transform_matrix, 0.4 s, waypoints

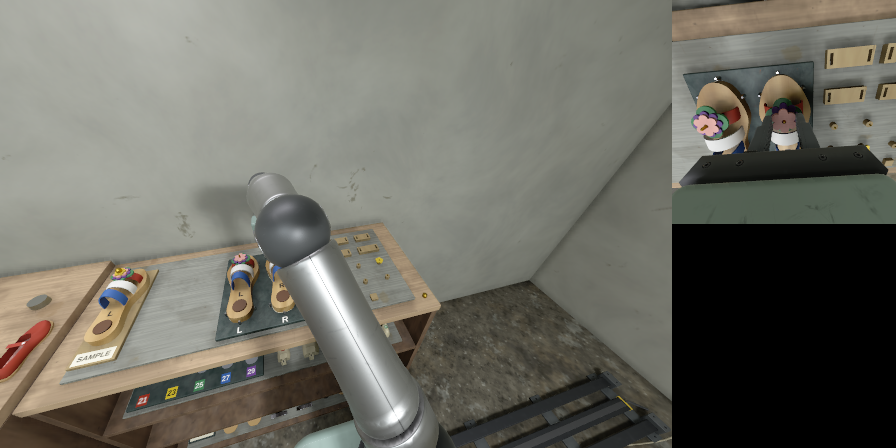R 602 190 112, 0 -1 -100, 1 -100 1, 33. Base. Camera 17 129 624, 77 -19 -60, -24 -97 0
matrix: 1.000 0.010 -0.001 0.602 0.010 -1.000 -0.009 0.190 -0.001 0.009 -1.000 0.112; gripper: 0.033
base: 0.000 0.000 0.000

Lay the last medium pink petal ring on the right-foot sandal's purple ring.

matrix: 1.000 0.010 -0.001 0.602 0.010 -1.000 -0.009 0.190 -0.001 0.009 -1.000 0.102; gripper: 0.018
